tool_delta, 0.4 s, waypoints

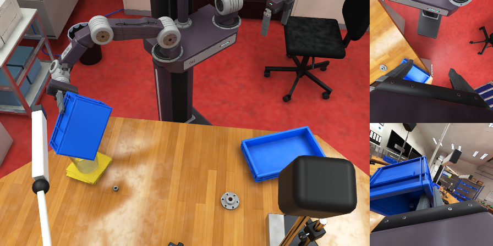R -452 993 819, 31 -9 -95, -76 -63 -19, 12. L 371 878 1176, 0 100 0, 78 0 62, 110. Camera 1373, 0 79 61, 100 0 0

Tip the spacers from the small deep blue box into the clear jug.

R496502491496504502489 L501500500
